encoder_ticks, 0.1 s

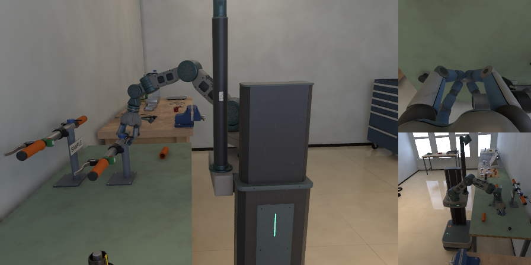R joints -27 -43 40 76 -8 50 -56, 353 586 79, -1 25 -97, -69 70 19, 13, tips 0 -12 155, 13 0 156, 0 20 156, -19 0 156. Torso joints 587. Base. Camera -1086 283 496, 97 -4 -26, -5 -100 -2
1738,1559,2503,2915,1952,2615,1407,13,0,-12,155,13,0,156,0,20,156,-19,0,156,587,0,0,2048

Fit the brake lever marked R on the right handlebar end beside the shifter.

1773,1544,2493,2944,1930,2548,1402,0,-1,22,128,-35,1,106,-1,-32,104,32,1,105,587,0,0,2048
